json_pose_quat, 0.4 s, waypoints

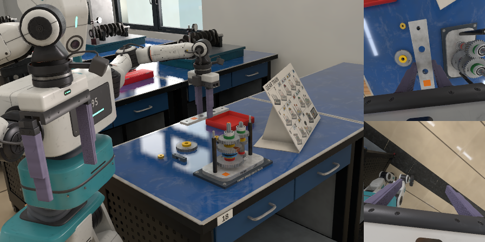R 333 -384 397, 0 0 -100, 0 -100 0, 128. L 279 571 177, 0 0 -100, 88 -47 0, 44. Base. Camera 769 -944 731, -34 88 -34, 94 34 -6
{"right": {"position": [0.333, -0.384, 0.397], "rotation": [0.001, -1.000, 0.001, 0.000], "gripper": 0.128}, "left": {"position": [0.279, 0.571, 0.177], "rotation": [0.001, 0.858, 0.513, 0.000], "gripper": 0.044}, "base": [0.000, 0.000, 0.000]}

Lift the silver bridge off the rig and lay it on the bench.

{"right": {"position": [0.333, -0.384, 0.398], "rotation": [0.000, -1.000, 0.001, 0.000]}, "left": {"position": [0.174, 0.656, 0.117], "rotation": [-0.002, 0.858, 0.514, 0.000], "gripper": 0.032}}
